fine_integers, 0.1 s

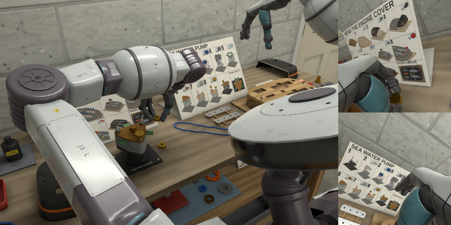R 751 -380 344, 0 0 -100, 100 0 0, 119, tips 21 -12 152, 30 128 154, 6 128 154. L 751 25 110, 2 4 -100, -68 -73 -4, 20, tips 21 -36 153, 34 -77 154, 9 -77 154. Camera -56 305 632, 80 -33 -51, -39 -92 -2
75120,-37966,34392,22171,22240,31,11900,2142,-1201,15221,3034,12816,15407,582,12827,15431,75081,2469,11042,-28848,11255,-121,2013,2114,-3603,15256,3391,-7657,15428,899,-7655,15418

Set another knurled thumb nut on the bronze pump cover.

75135,-37932,34404,22168,22239,28,11900,2157,-1222,15187,3027,12753,15467,586,12806,15432,73628,5000,15347,-29034,10722,47,570,2328,-5044,14873,3259,-6896,15207,865,-6982,15170
